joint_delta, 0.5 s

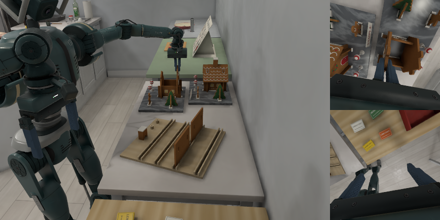R joints 122 69 -100 104 -74 107 -144, 401 -359 385, 0 0 -100, 0 -100 0, 110. L joints 97 90 -108 55 -83 81 -110, 296 729 176, 0 0 -100, -96 -27 0, 7. Torso joints 480. Base. Camera 842 -761 722, -35 82 -46, 93 38 -4

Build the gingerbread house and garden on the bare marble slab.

L448482467482557435488497 B500500500
